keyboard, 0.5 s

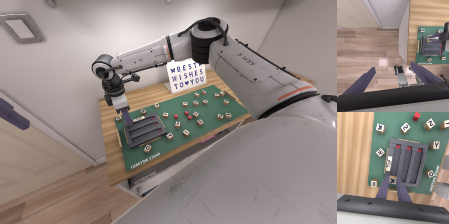R -191 420 334, 0 100 0, 47 0 -88, 25. L -377 196 108, 0 100 0, 82 0 58, 128. Base. Camera 493, 0 74 68, 100 0 0

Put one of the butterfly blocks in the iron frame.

R> a1 f1 e1 x4
